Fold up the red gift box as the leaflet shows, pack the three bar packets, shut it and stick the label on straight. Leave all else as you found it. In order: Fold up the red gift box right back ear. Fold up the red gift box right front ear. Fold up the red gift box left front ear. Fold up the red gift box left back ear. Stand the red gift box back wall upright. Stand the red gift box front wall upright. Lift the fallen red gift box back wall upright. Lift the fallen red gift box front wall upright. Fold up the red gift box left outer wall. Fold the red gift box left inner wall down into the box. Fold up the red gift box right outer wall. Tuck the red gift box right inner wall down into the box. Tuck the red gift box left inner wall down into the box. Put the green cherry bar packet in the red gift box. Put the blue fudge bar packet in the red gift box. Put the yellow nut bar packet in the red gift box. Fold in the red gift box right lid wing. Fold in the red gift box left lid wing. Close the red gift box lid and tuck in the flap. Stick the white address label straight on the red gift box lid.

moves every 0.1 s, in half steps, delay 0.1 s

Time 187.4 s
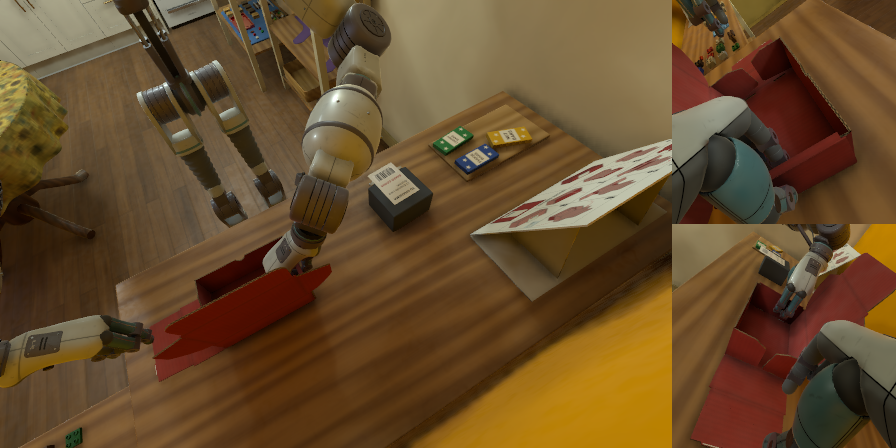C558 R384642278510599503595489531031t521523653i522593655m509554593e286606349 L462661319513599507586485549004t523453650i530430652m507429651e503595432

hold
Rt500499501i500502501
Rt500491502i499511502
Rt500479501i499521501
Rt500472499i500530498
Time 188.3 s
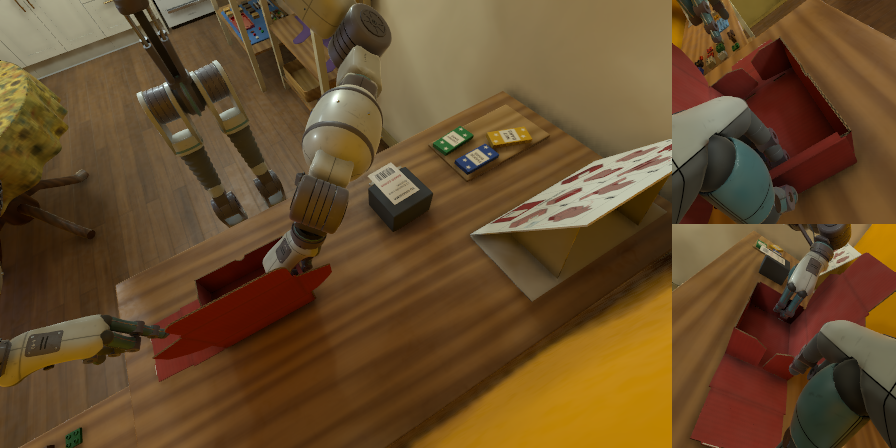C558 R384643278510599503594489531082t521488652i521627654m509554593e286606349 L462661319513599507586485549004t523453650i530430652m507429651e503596432

hold
R502514498t500507501i500496501
R500528498500502502500t500511501i500493502
R498538500t500512501i500490502
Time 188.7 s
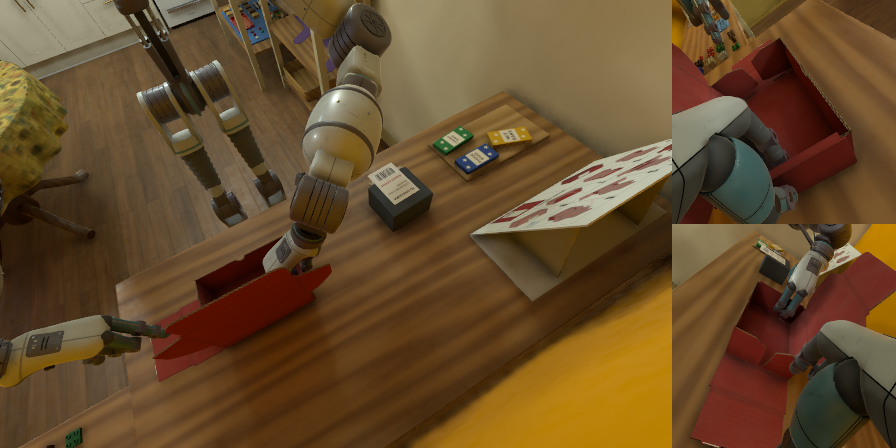C558 R384644278510599503595490531079t521491653i521627654m509554593e286606349 L462661319513599507586485549004t523453650i530430652m507429651e503595432

R498536498500502500500t500511500i500490501
R498534498500502500500t500510500i500489500
R498534500t500510500i500490500
R498534500500502500500t501509499i500490500
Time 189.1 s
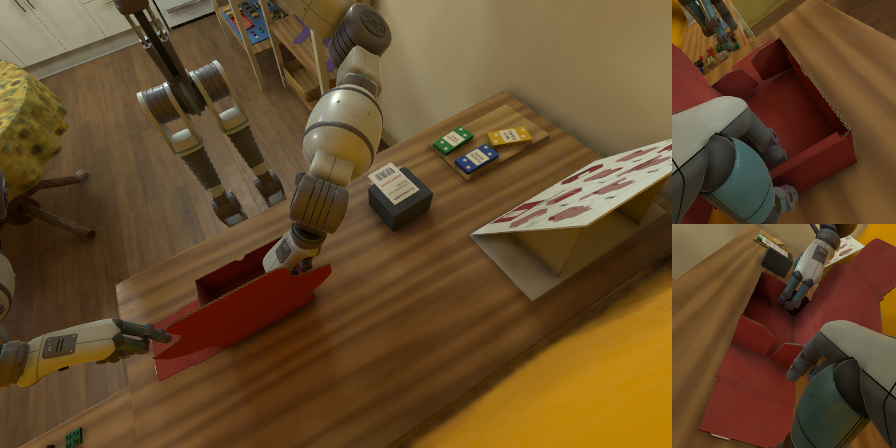C558 R383651278510599503595490529058t521505653i522613655m509554593e286608351 L462661319513599507586485549004t523453650i530430652m507429651e503596432

R498536498t501510493i500490495
R498534498500502500500t502512485i501490490
R500532498t502510483i502491485
R500532500500502500500t501504490i501497492
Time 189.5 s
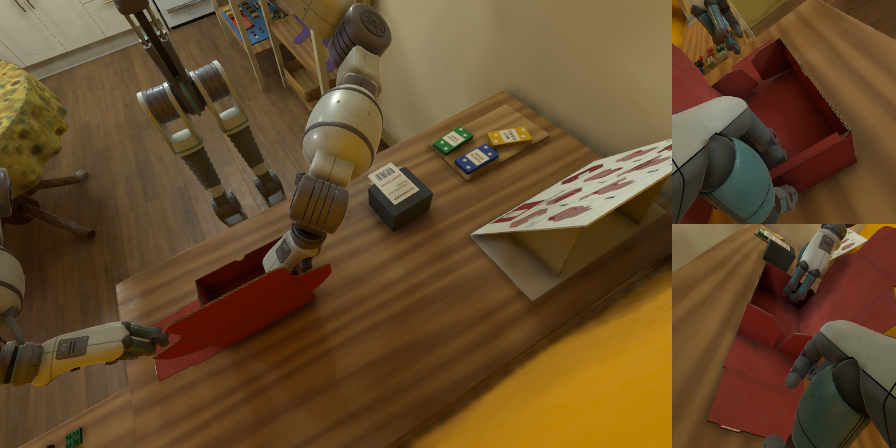C558 R382657279510599503595490528035t523520643i522598647m509554593e286609353 L462661319513599507586485549004t523453650i530430652m507429651e503596432

R500532498t500501495i501497492
R500532498
R502530498
R504532499
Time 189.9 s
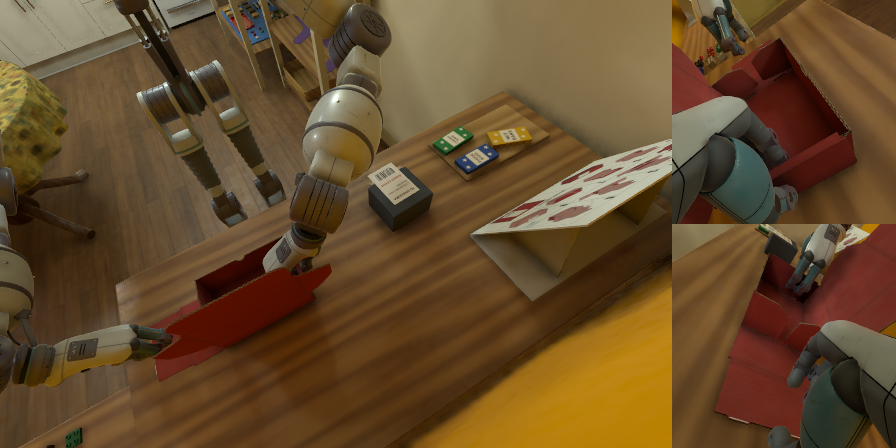C558 R382663279510599503596489528030t524523635i524593637m509554593e287611354 L462661319513599507586485549004t523453650i530430652m507429651e503596432

R502530500
R502526500
R503522497
R504520499
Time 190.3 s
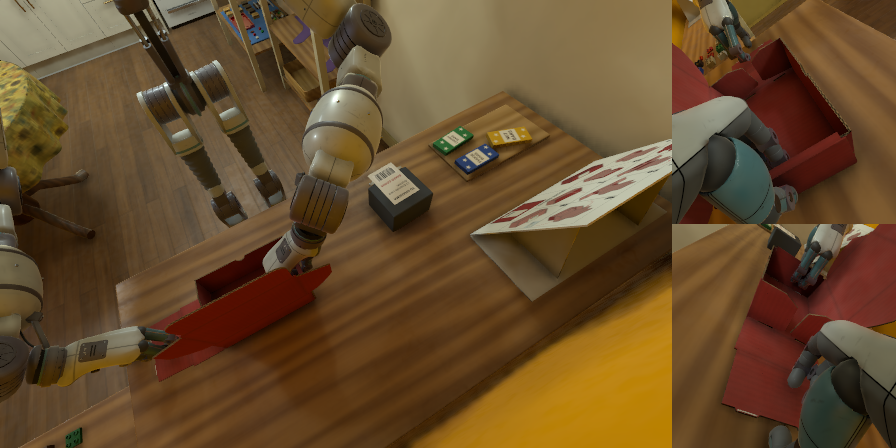C558 R382668279510599503596489528030t524523634i524593637m509554593e288612355 L462661319513599507586485549004t523453650i530430652m507429651e503596432

R504518499
R504512499
hold
hold
